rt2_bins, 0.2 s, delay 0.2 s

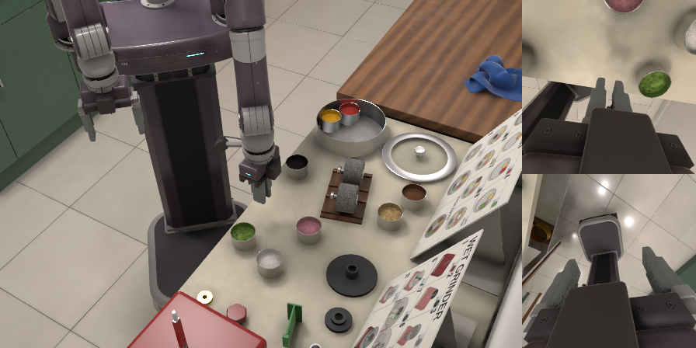R 327 -124 256, 0 0 -100, 0 -100 0, 94. L 423 171 85, -1 0 -100, 75 -66 -1, 14. Camera 1374 62 1070, -72 8 -69, 17 98 -5

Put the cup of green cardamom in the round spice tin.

0 128 128 128 128 128 128 0 144 113 128 128 128 128 218
